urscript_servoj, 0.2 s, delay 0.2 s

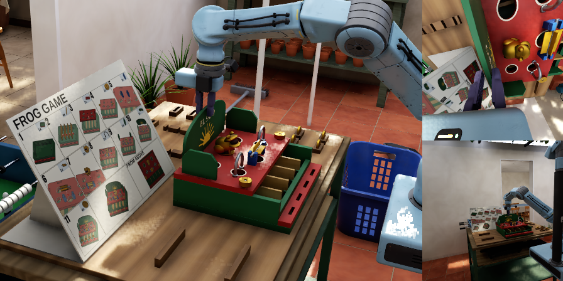R joints -47 46 -54 77 -117 -91 110, 611 186 191, 0 0 -100, -100 1 0, 15. Torso joints 533. Camera 147 1438 730, 31 -85 -42, -93 -36 5
servoj([-0.8288, 0.7951, -0.9474, 1.3390, -2.0380, -1.5817, 1.9258])
rq_move(200)
set_torso([0.533])

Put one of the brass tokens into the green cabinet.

servoj([-0.8209, 0.7553, -0.9453, 1.2963, -2.0464, -1.6568, 1.9478])
